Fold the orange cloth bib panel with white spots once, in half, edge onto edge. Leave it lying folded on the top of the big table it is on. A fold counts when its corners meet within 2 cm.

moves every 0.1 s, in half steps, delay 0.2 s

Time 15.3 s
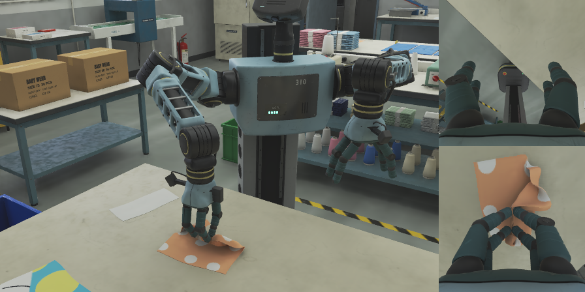C522 R491638464500600500552500585000t519494632i519509632m481507632r481491632e461561533 L579609474500600500401500485112t519566631i519434631m481434631r481566631e616565541

R544498575
R544518575
R541534569
R535544559
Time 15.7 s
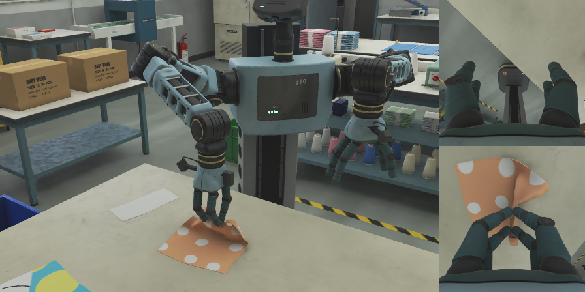C522 R498635476500600499552501585000t519494632i519509632m481507632r481491632e458557538 L579609475500600500401500485112t519566631i519434631m481434631r481566631e616565541

R529546549
R523542537
R517532527
hold
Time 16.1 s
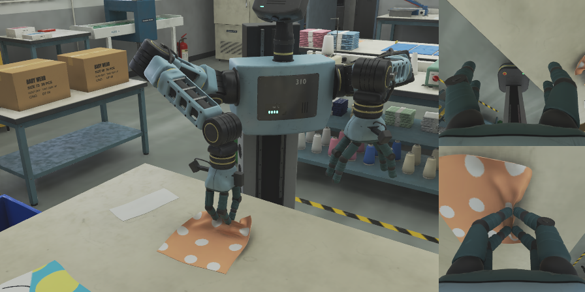C522 R503642484500600500552500585000t519494632i519509632m481507632r481491632e458557538 L579609474500600500401500485112t519566631i519434631m481434631r481566631e616565541

R504508509
hold
hold
hold
